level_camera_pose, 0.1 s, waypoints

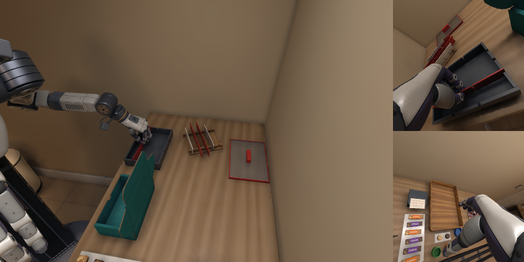R -231 265 139, 0 100 0, 75 0 -66, 96, tips 15 -12 123, 21 106 124, 4 106 125, -13 107 122, -28 104 102. L -241 672 705, 4 100 6, -100 3 7, 0, tips 14 -40 123, 23 -52 125, 5 -54 124, -10 -43 56, -22 -42 51. Base. Camera 721, 0 65 76, 100 0 0
R442566285500600500575500434096t500500500i500500500m500500500r500500500l500500500 L440668426504600506400503507000t500500500i500500500m500500500r500500500l500500500 B500500500

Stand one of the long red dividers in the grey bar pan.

L440670426505599510400504507000t502491496i499507497m501505498l501502501
